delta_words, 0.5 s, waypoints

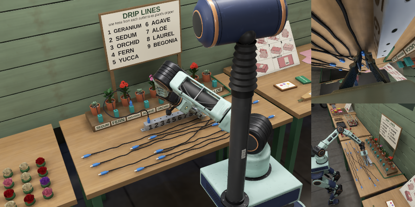R 162 961 1437, 64 71 30, -41 -1 91, 12. Base. Camera 984, -4 52 85, 100 8 0

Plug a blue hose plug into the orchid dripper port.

R left 46 up 117 away 23 tipaway 18 cw 15 tipleft 19 close 12
